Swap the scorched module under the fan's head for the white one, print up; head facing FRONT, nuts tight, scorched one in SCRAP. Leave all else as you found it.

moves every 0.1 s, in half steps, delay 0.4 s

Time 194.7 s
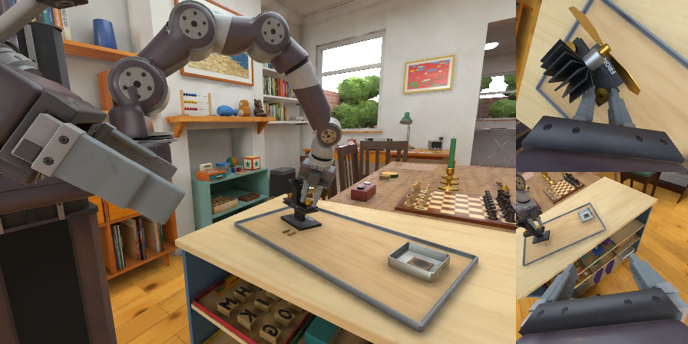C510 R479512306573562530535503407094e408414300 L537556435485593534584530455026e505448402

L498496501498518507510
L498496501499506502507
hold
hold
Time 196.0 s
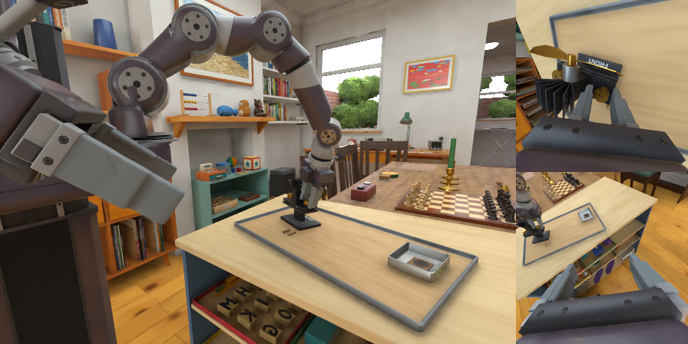C510 R479512306573562530535503407094e408414300 L536556435485593534543538418033e506447402

L498496501517402464500
L498498501517402464500
L498498499517402464500
L498498499516400462500
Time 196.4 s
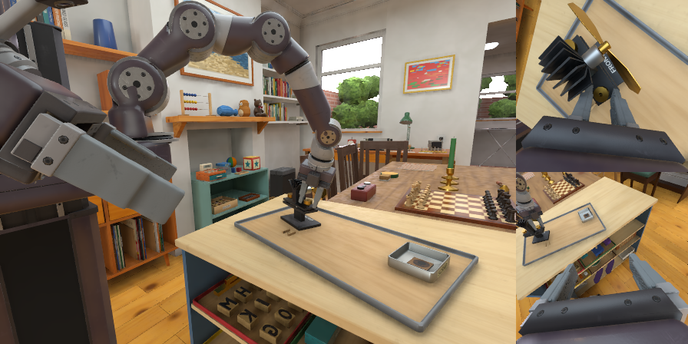C510 R479512306573562530535503407094e408414300 L536556435485593534592526470033e505448402

L498498499516400462500
L498498501517402464500
L498496501517402464500
L498498501517402464500
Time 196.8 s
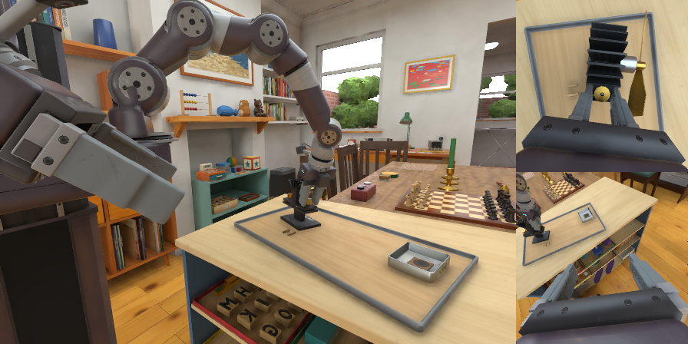C510 R479512306573562530535503407094e408414300 L536557435485593534591499542033e504449402

Re502500499 L496498499515402464500e489512497
L498498499517400464500
L498496501515408466500
L498496501510442478500
